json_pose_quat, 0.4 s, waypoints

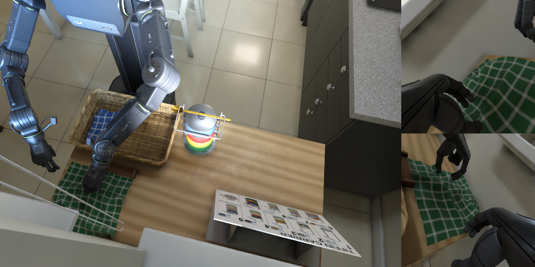R 621 -30 64, 4 3 -100, 84 53 5, 45, tips 12 10 104, 20 68 105, 5 68 106, -8 34 55, -18 33 50. L 667 152 64, 10 -3 -99, -95 31 -11, 30, tips 12 -18 104, 20 -61 106, 5 -60 106, -8 -34 55, -18 -33 50. Base. Camera 837 546 1069, -42 -5 -91, -22 97 4
{"right": {"position": [0.621, -0.030, 0.064], "rotation": [0.012, 0.483, 0.875, 0.023], "gripper": 0.045, "thumb": [0.012, 0.010, 0.104], "index": [0.020, 0.068, 0.105], "middle": [0.005, 0.068, 0.106], "ring": [-0.008, 0.034, 0.055], "little": [-0.018, 0.033, 0.050]}, "left": {"position": [0.667, 0.152, 0.064], "rotation": [0.034, -0.586, 0.808, -0.040], "gripper": 0.030, "thumb": [0.012, -0.018, 0.104], "index": [0.020, -0.061, 0.106], "middle": [0.005, -0.060, 0.106], "ring": [-0.008, -0.034, 0.055], "little": [-0.018, -0.033, 0.050]}, "base": [0.000, 0.000, 0.000]}

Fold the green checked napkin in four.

{"right": {"position": [0.622, 0.015, 0.053], "rotation": [0.012, 0.482, 0.876, 0.021], "index": [0.020, 0.068, 0.106], "ring": [-0.008, 0.033, 0.056], "little": [-0.017, 0.032, 0.049]}, "left": {"position": [0.653, 0.194, 0.070], "rotation": [0.019, -0.548, 0.836, -0.024], "gripper": 0.039, "thumb": [0.012, -0.015, 0.104], "index": [0.020, -0.065, 0.106], "middle": [0.005, -0.064, 0.106]}}
